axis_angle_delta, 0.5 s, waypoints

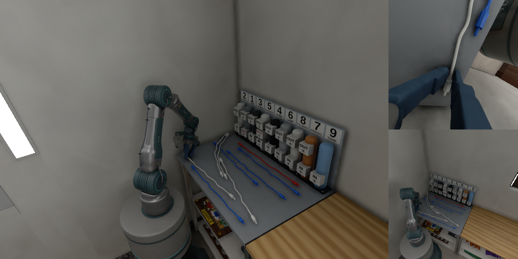R 323 267 15, -30 -3 -95, -95 -10 30, 12. Base. Camera -53 -887 867, 33 82 -48, 89 -43 -13

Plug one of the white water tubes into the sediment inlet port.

position: -2.6 2.1 20.0; rotation: 0.00 0.00 -1.00 18.9; gripper: 1.0
base: 0.0 0.0 0.0
